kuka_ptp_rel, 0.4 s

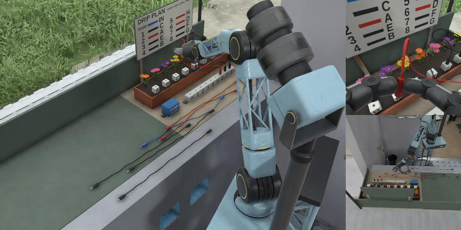R joints 50 25 4 102 -8 -6 102, 678 -626 1211, 63 -59 -51, -72 -68 -10, 6, tips 0 -20 157, 30 101 174, 0 9 160, -30 95 176. Torso joints 517. Camera -88 957 2276, 36 -67 -65, -88 -47 0

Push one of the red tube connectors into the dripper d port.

PTP_REL {A1 0.22, A2 12.21, A3 -2.90, A4 -4.54, A5 -1.22, A6 -22.17, A7 -3.93}
GRIP(0.0)
